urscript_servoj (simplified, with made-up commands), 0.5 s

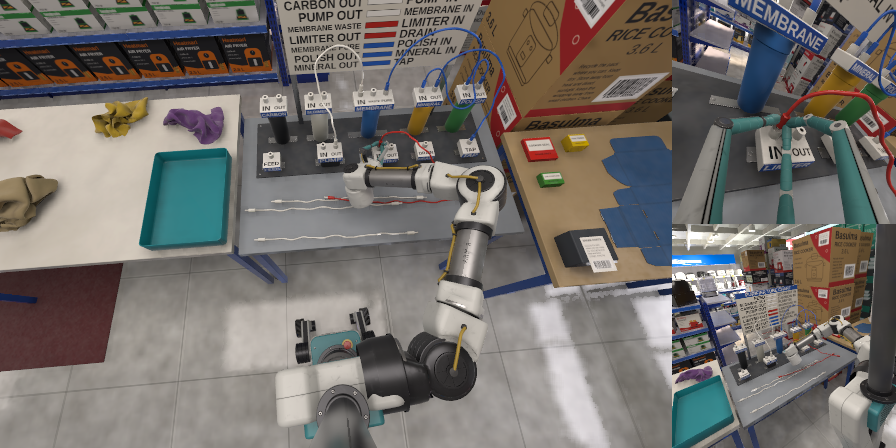R joints 106 34 -122 97 -160 81 29, 789 -289 845, 83 -47 -31, -50 -86 -4, 5, tips 0 -12 198, 4 7 196, -2 7 196. Torso joints 243. Base. Camera 152 -14 1740, 36 -6 -93, -16 -99 0
servoj([1.8529, 0.5898, -2.1336, 1.6973, -2.7934, 1.4214, 0.5119])
rq_move(248)
set_thumb([0.000, -0.012, 0.198])
set_index([0.004, 0.007, 0.196])
set_middle([-0.002, 0.007, 0.196])
set_torso([0.243])
set_base([0.000, 0.000, 0.0000])

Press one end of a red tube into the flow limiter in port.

servoj([1.8296, 0.5738, -2.1535, 1.6676, -2.7962, 1.4010, 0.5317])
rq_move(175)
set_thumb([0.000, 0.026, 0.180])
set_index([-0.032, -0.019, 0.172])
set_middle([0.033, -0.019, 0.172])
set_torso([0.242])
set_base([0.000, 0.000, -0.0001])
